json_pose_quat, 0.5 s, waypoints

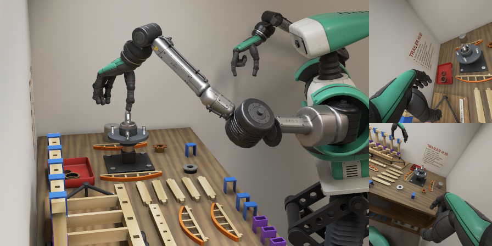R 327 -269 1125, -6 26 -97, 97 25 1, 36, tips 15 11 125, 15 82 126, 7 44 74, -10 40 66, -22 39 59. L 656 271 1144, 6 6 -100, -84 54 -2, 71, tips 15 -4 124, 21 -90 125, 4 -90 125, -13 -90 122, -27 -89 109. Base. Camera 311 1624 1541, 11 -94 -31, -99 -13 2
{"right": {"position": [0.327, -0.269, 1.125], "rotation": [0.101, -0.606, -0.784, -0.085], "gripper": 0.036, "thumb": [0.015, 0.011, 0.125], "index": [0.015, 0.082, 0.126], "middle": [0.007, 0.044, 0.074], "ring": [-0.010, 0.040, 0.066], "little": [-0.022, 0.039, 0.059]}, "left": {"position": [0.656, 0.271, 1.144], "rotation": [0.044, -0.480, 0.876, 0.013], "gripper": 0.071, "thumb": [0.015, -0.004, 0.124], "index": [0.021, -0.090, 0.125], "middle": [0.004, -0.090, 0.125], "ring": [-0.013, -0.090, 0.122], "little": [-0.027, -0.089, 0.109]}, "base": [0.000, 0.000, 0.000]}

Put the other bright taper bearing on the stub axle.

{"right": {"position": [0.328, -0.262, 1.126], "rotation": [0.102, -0.606, -0.784, -0.084], "gripper": 0.037, "little": [-0.021, 0.039, 0.059]}, "left": {"position": [0.657, 0.279, 1.141], "rotation": [0.042, -0.479, 0.877, 0.008], "thumb": [0.015, -0.003, 0.124], "middle": [0.004, -0.089, 0.125], "little": [-0.028, -0.092, 0.108]}, "base": [0.012, 0.036, 0.128]}
